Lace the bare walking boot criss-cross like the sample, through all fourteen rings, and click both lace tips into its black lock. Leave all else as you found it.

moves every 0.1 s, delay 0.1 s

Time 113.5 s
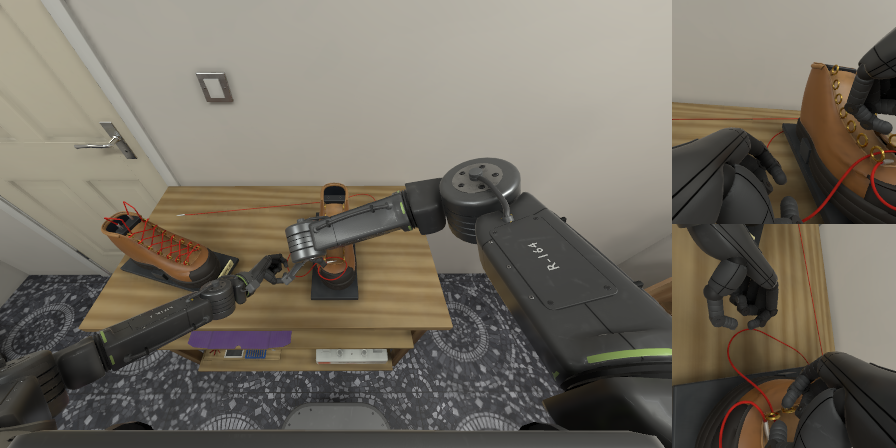C550 R491642336545589503444526579006t514526590i515553591m505537562r491534555l482533550e551562310 L468659338577562515512509401006t514474590i515447592m505463562r491467556l482467550e394602256 E500550

R489506496496483488500e480511496 L497510496503498496500
R489506496496482488500e483516495 L499506497502499497500
R489506496497482488500e483519494 L500504497501499498500
R489507496497482488500e483520493 L500502498501499499500
R489507496497483487500e481518492
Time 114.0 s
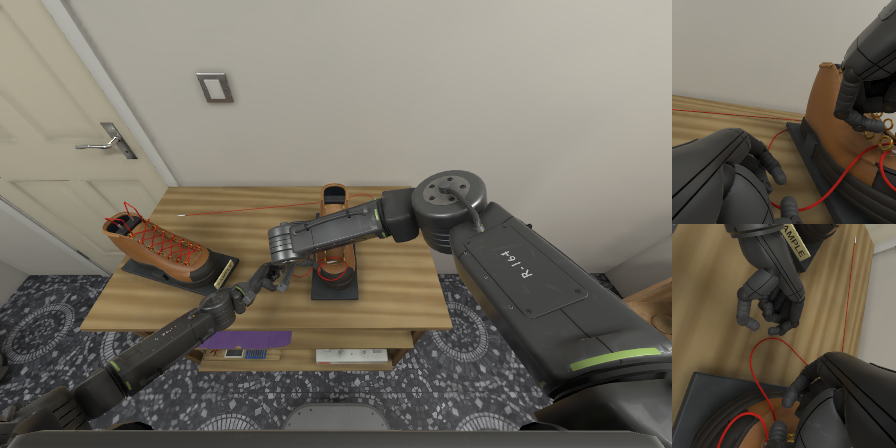C550 R486646336560579511432543560006t514526590i515553591m505537562r491534555l482533550e543566308 L466664336580557519516512402006t514474590i515447592m505463562r491467556l482467550e400610247 E500550

R491507496497484488500e483519492
R494508497497486490500e487518492
R500510499497489492500e494517493
R506512501498492494500e499516494
R511513503499495497500e506516496
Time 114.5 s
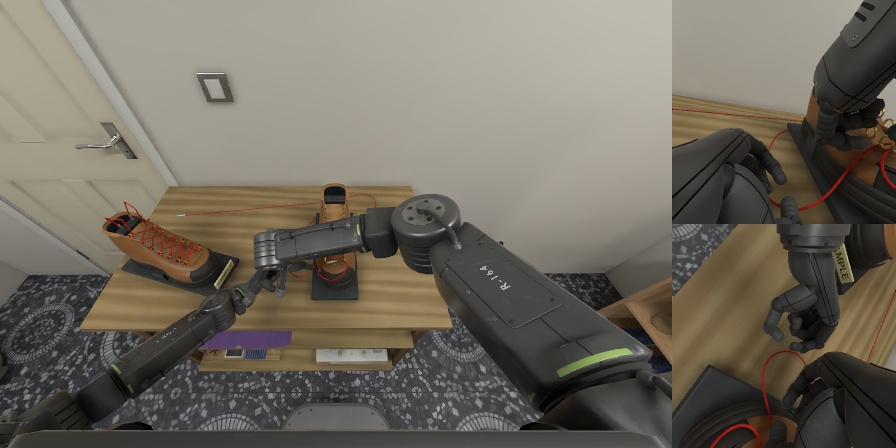C550 R483649335569569522429558540006t514526590i515553591m505537562r491534555l482533550e537574305 L466664336580556520516512402006t514474590i515447592m505463562r491467556l482467550e401611247 E500550

R513512503e510517496
R511510503e510515496
R508506502e507512497
hold
hold
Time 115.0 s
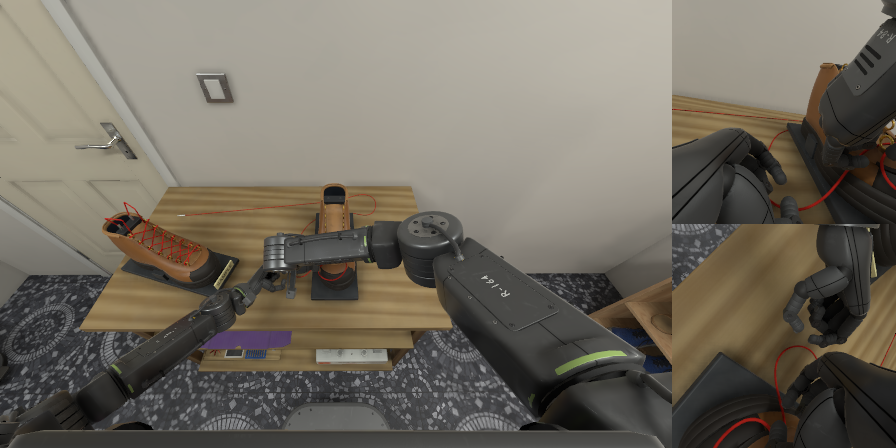C550 R486654337570567525429560537006t514526590i515553591m505537562r491534555l482533550e540581303 L466664336580556520516512402006t514474590i515447592m505463562r491467556l482467550e401611246 E500550

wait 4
L502499499
hold
hold
hold
R503501499
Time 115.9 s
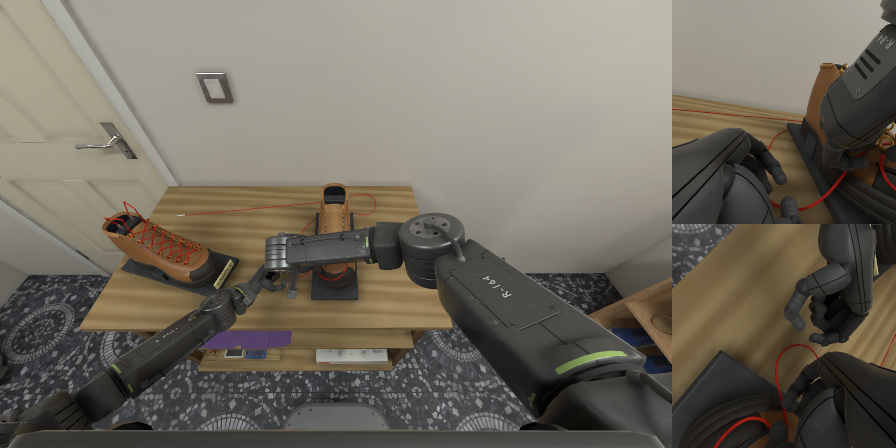C550 R487654337570567525429560537006t514526590i515553591m505537562r491534555l482533550e540582303 L466664336580556520516512402006t514474590i515447592m505463562r491467556l482467550e401611247 E500550

R505503500e503507497
R507505500e506510496
R508506501e506511496
R509506501e505510497
R509506501e506510496
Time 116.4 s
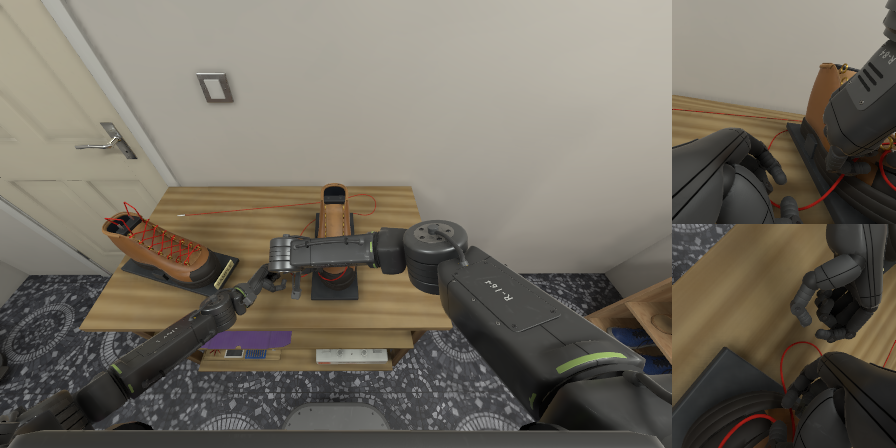C550 R489656337570567525429560537006t514526590i515553591m505537562r491534555l482533550e542584302 L466664336580556520516512402006t514474590i515447592m505463562r491467556l482467550e401611247 E500550

R507504500e505510496
R505503500e503508496
Re501505498
hold
hold
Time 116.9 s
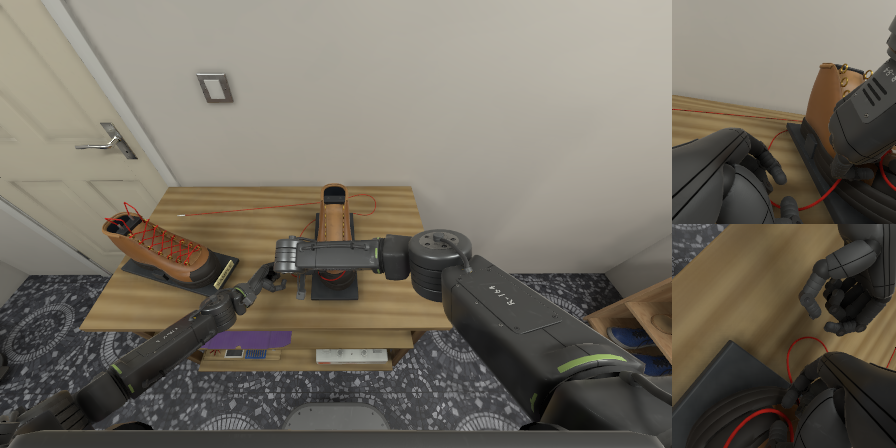C550 R491658338570567525429560537006t514526590i515553591m505537562r491534555l482533550e544588301 L466664336580556520516512402006t514474590i515447592m505463562r491467556l482467550e401611247 E500550

hold
Rt500502500i500498500
Rt500505500i500495500
Rt500504500
Rt500503500i500495500
Rt500502500i500495500
Rt500502500i501495500
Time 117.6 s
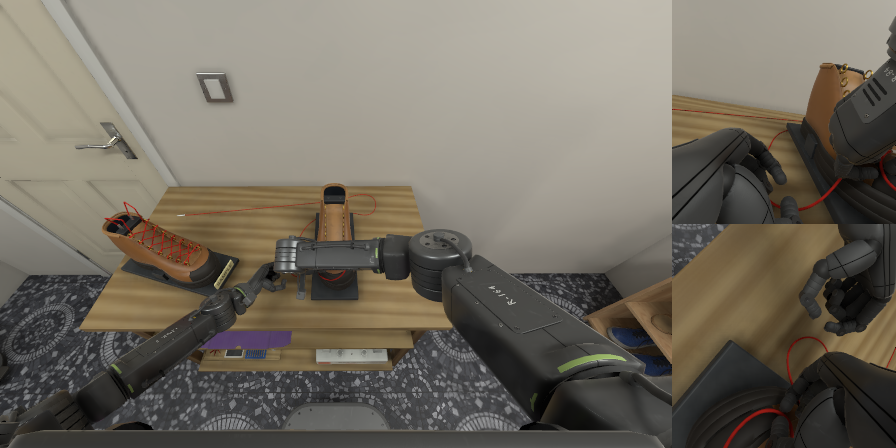C550 R491658338570567525429560537000t514530590i515548592m506537562r491534555l482533550e544588301 L466664336580556520516512402006t514474590i515447592m505463562r491467556l482467550e401611247 E500550

Rt500503500i501495500
Rt500504500i501495499
Rt500504500i500495499
Rt500505500i500495498
Rt500501499i500499499
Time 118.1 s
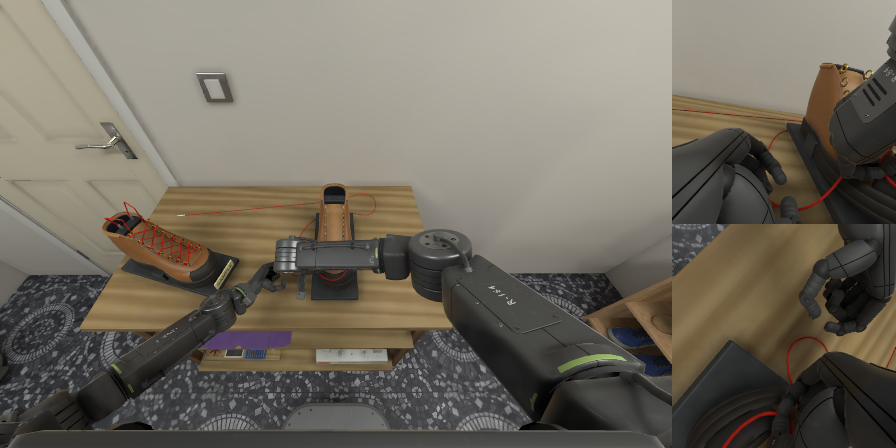C550 R491658338570567525429560537000t514532592i516543593m506537562r491534555l482533550e544588301 L466664336580556520516512402006t514474590i515447592m505463562r491467556l482467550e401611247 E500550

Rt501504497i501496496m500500499r500500499
Rt501506496i501494495m500500497r500500497l501500498
hold
Rm500500497
Rm500500497r500500498l500500498
Rr500500498
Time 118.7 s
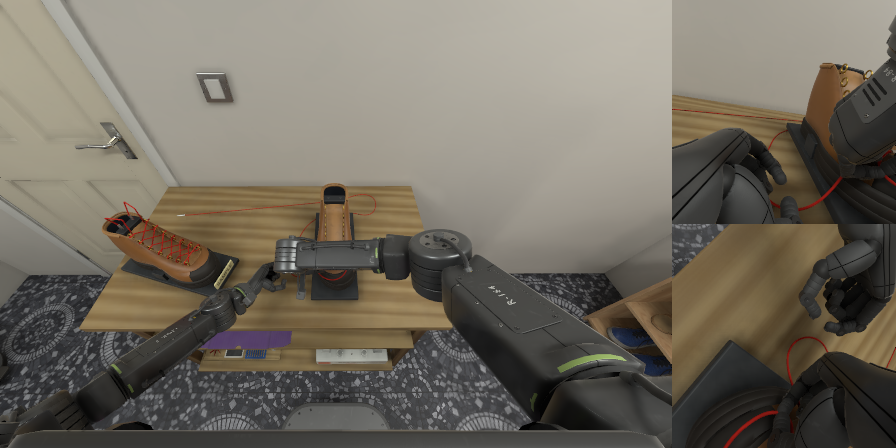C550 R491658338570567525429560537000t515534590i516542591m506537559r492534553l482533548e544588301 L466664336580556520516512402006t514474590i515447592m505463562r491467556l482467550e401611247 E500550

Rm500500497r500500498l500500498
Rr500500498l500501498
R501499498m500500498r500501498 L501497498501501504500
R502498496m500501498l500501498 L501495497503503509500
R502497495r500501499 L502493495505505514500
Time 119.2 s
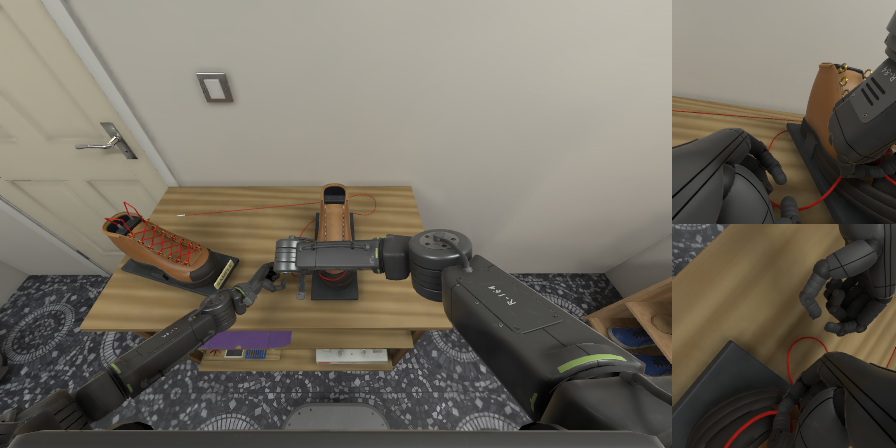C550 R491658338570567525429560537000t515534590i516542591m506537555r492534549l482534545e544588301 L466664336579558520515513402006t514474590i515447592m505463562r491467556l482467550e401611247 E500550

R502496495r500501499 L502492494506506517500
R502495494500501500500 L503492493507506519500
R503494494500502501500e502495503 L502491493508507520500
R503493493500503501500e503492505 L502491492508507520500e485477520
R504492493501504502500e504490506 L502491492507507520500e487476521
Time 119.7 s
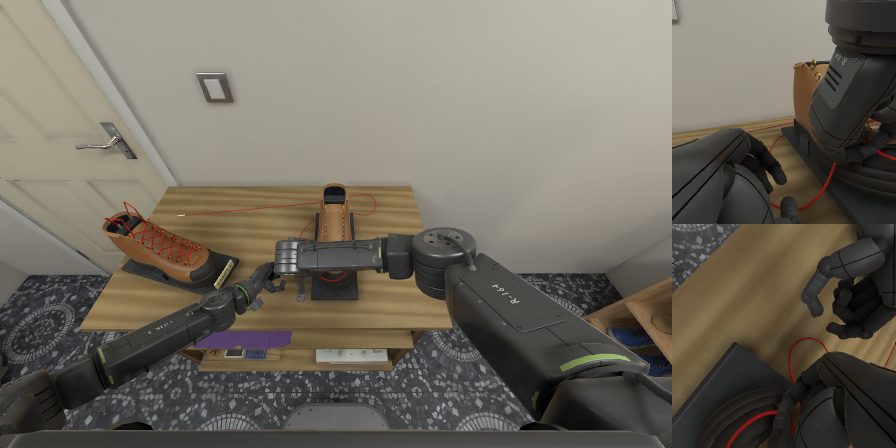C550 R492656336570568524429560538000t515534590i516542591m506538554r492535548l482534544e546588301 L466661334562575521501526403006t514474590i515447592m505463562r491467556l482467550e394603252 E500550

R505491494501506502500e504491505 L502492492507507520500
R505490494500507503500e505490505 L502492492507507520500
R505490494500508503500e505491505 L503492492507507521500
R505489495500509503500e505490505 L503492491507507521500
R505489496500510504500e504487506 L503492491507507521500
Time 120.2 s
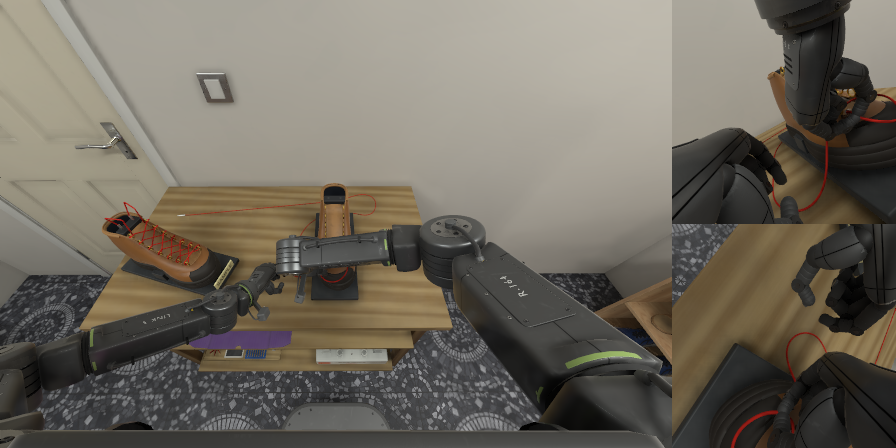C550 R493652333569570518431556545000t515534590i516542591m506538554r492535548l482534544e549583303 L466658331538589525481534408006t514474590i515447592m505463562r491467556l482467550e390594260 E500550

R505489497500511504500e503485506 L503492492507507520500
R504490498500512505500e503484506 L503492492507507520500
R504489498501513505500e501484506 L503492492507507520500
R503489499501514505500e501482506 L503493492507507521500
R503489499501514505500e501480506 L503493491507507521500
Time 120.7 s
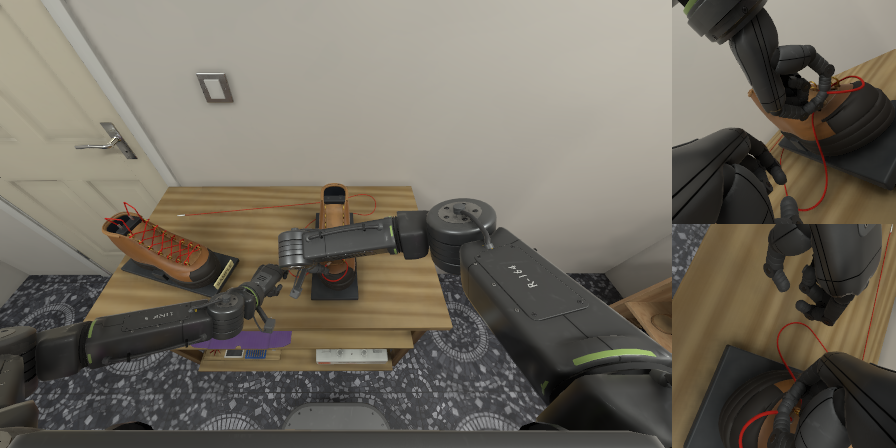C550 R495648332566575506436552558000t515534590i516542591m506538554r492535548l482534544e550577306 L466655327513593533461536415006t514474590i515447592m505463562r491467556l482467550e389591264 E500550

R503489500500514506500e500480506 L503493491508507521500
R504489499500514506500e502481505 L504493492508507520500
R504489500500514506500e503483504 L504494492508506520500
R504489499501514505500e501482504 L503494491507506520500
R503489500501514505500e502481503 L503493491507506521500
